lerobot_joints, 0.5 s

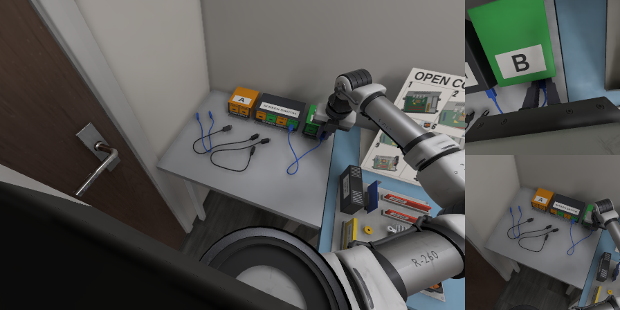R joints 59 90 -91 98 -96 83 -141, 789 -89 44, 15 -1 -99, 1 -100 1, 14. Torso joints 555. Camera 237 27 574, 54 22 -81, 37 -93 0
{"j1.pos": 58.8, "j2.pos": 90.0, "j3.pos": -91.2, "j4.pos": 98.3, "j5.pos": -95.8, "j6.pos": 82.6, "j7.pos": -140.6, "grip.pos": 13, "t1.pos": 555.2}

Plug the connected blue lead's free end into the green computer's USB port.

{"j1.pos": 59.0, "j2.pos": 90.1, "j3.pos": -91.2, "j4.pos": 98.6, "j5.pos": -95.7, "j6.pos": 82.6, "j7.pos": -140.5, "grip.pos": 27, "t1.pos": 555.2}
